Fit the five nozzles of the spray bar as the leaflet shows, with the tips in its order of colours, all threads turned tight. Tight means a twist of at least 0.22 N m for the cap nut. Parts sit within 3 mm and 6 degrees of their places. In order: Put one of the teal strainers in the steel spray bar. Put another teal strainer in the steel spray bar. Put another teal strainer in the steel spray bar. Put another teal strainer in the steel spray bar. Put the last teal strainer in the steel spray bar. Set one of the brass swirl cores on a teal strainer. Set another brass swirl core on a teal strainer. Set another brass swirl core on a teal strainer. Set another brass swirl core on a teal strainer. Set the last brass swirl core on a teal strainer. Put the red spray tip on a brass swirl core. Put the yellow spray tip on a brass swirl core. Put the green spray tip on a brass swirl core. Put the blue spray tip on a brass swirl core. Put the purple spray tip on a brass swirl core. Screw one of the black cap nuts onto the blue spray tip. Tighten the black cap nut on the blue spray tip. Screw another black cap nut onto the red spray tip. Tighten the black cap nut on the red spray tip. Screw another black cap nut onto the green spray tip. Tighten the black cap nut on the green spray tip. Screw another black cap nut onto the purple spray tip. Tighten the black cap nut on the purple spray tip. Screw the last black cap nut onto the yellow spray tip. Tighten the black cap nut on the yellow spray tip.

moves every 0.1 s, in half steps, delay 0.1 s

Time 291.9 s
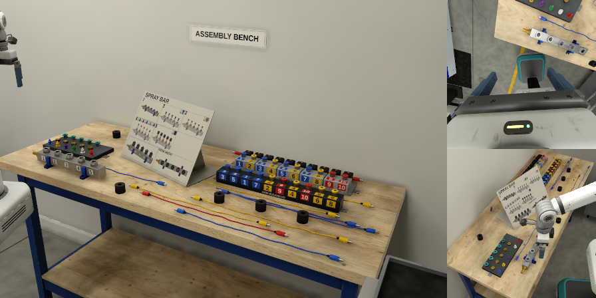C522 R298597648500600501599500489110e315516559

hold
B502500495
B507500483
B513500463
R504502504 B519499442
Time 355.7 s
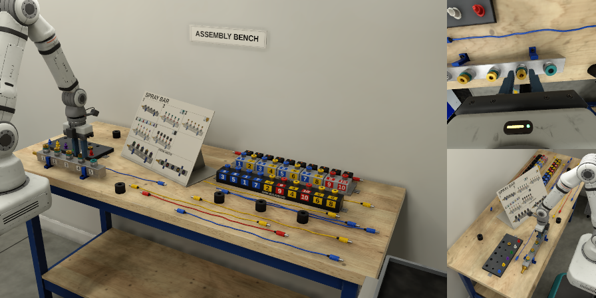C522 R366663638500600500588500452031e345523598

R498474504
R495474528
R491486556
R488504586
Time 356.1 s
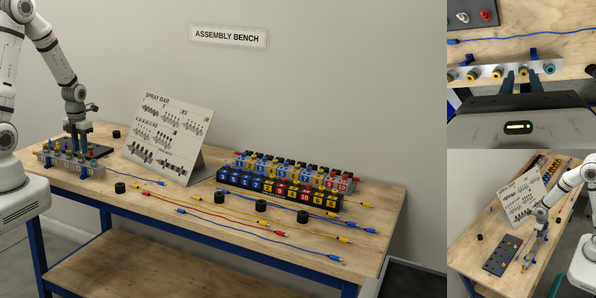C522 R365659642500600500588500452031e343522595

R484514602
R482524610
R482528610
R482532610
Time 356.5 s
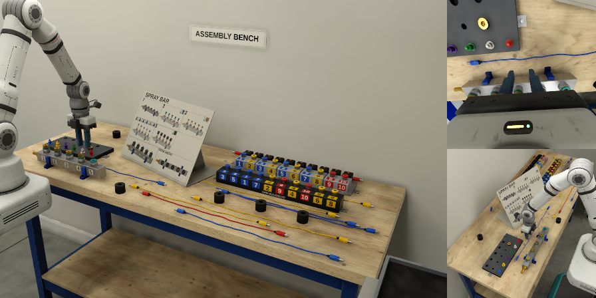C522 R362662662500600499588500452031e344528608

R482532606
R484534600
R486534590
R489526566
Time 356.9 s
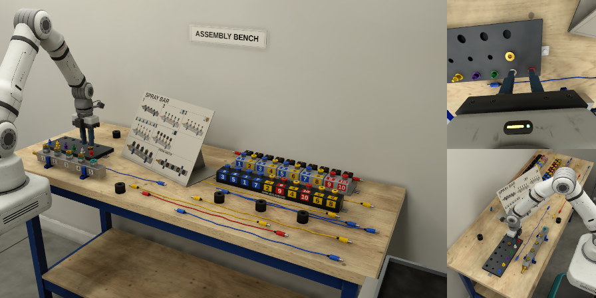C522 R359669683500600499588500452031e344538623

R493518540
R498508518
hold
hold
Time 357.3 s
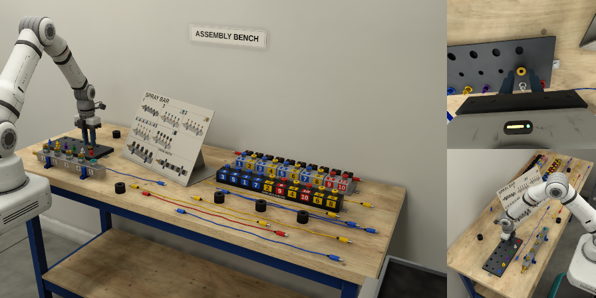C522 R358673691500600499588500452031e344544630

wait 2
R500500500
R500508500
R500520500
R500524500
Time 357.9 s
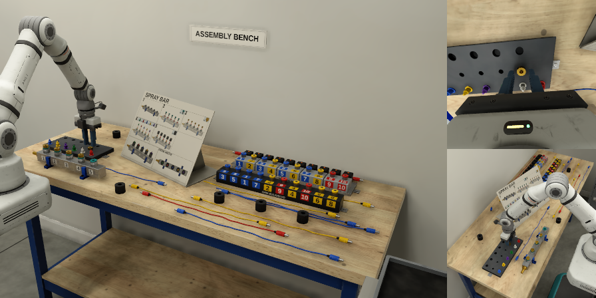C522 R358673691500600500588500452031e344545630

R500520500
hold
hold
R500500500
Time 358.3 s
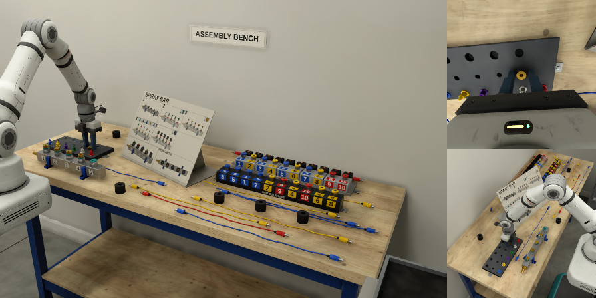C522 R358677691500600500588500452031e344547632

R500500500500500500482
hold
hold
hold
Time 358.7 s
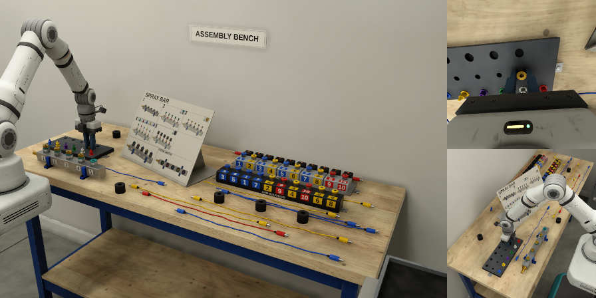C522 R358677691500600500588500452020e344547632

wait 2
R500492498500500500490
R500478498
R506462484
R515452458
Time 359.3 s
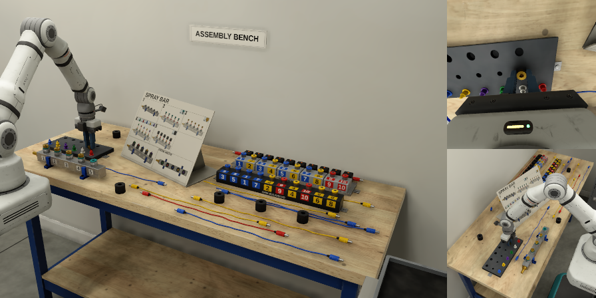C522 R358674690500600500588500452020e344546631

R527454429
R534458411
R536466401
R538472399
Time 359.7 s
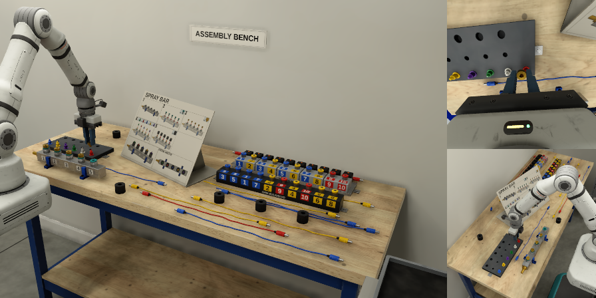C522 R364666676500600500588500452020e345537621

R540478397
R540480397
R540482395
R540484395
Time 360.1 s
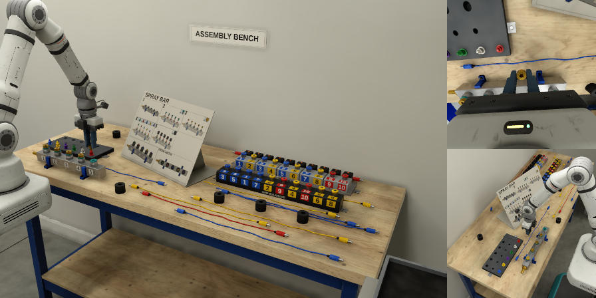C522 R371661656500600500588500452020e347528607

R538488399
R536492407
R529496425
R519502448
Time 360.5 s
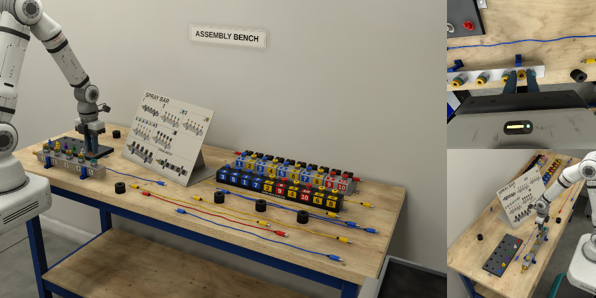C522 R378659636500600500588500452020e349523594

R509504472
hold
R502500498500500500500
hold
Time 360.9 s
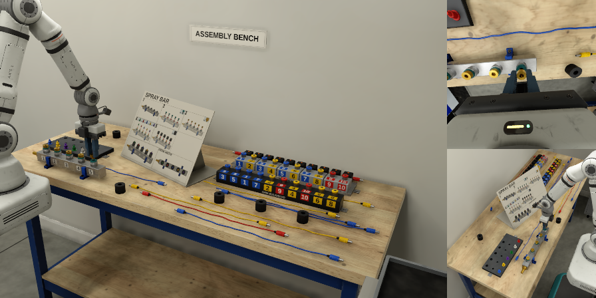C522 R380659630500600500588500452020e350522591

hold
R500504502
R500508502
R500510500
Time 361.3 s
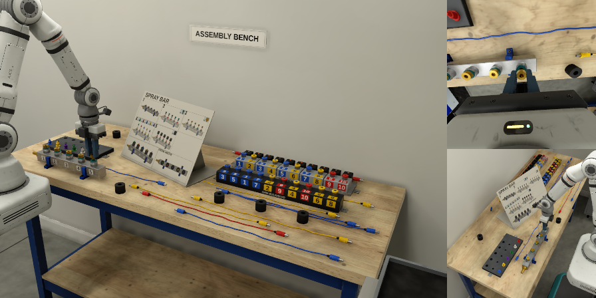C522 R380660631500600500588500452020e350522591

R500510500
R500510500
R500510500
R500508500
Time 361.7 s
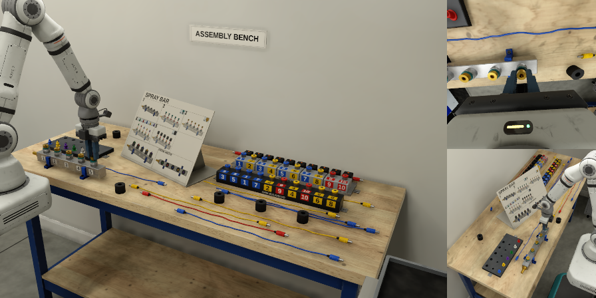C522 R380662631500600500588500452020e351523593

R500504500500500500511
R500502500
hold
hold
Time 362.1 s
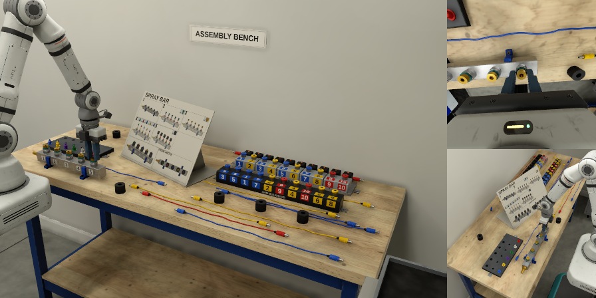C522 R380663631500600500588500452029e352523594

R500498500
R500486500
R498476502500500500492
R492476514
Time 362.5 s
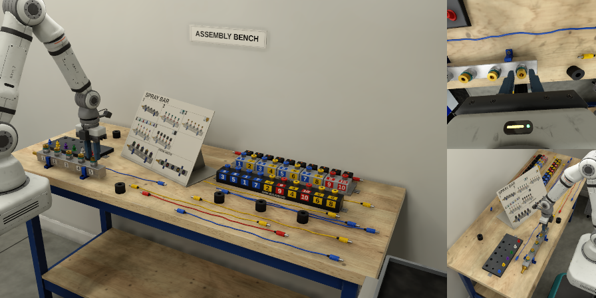C522 R380662631500600500588500452031e351523593

R487484534
R477498562
R470508585
R464516597
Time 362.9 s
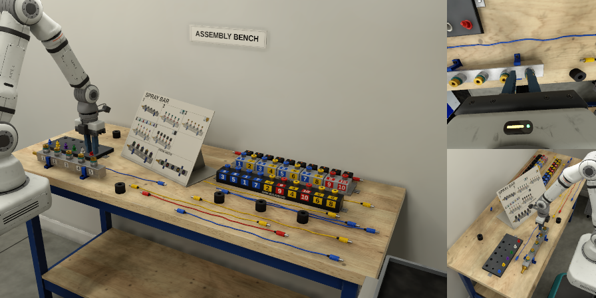C522 R377659639500600500588500452023e349523594

R462522599
R462524599
R462526597
R464526591
